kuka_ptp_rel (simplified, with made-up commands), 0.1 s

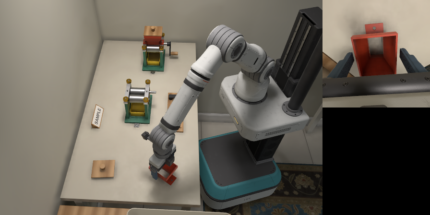R joints -28 41 97 -1 43 81, 558 249 64, -1 -1 -100, -80 -60 2, 94. Torso joints 482. Base. Camera 710 800 1142, -16 -61 -77, -96 26 -1

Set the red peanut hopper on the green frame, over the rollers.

PTP_REL {A1 -0.01, A2 0.08, A3 -0.06, A4 0.03, A5 -0.09, A6 0.00}
GRIP(69.0)
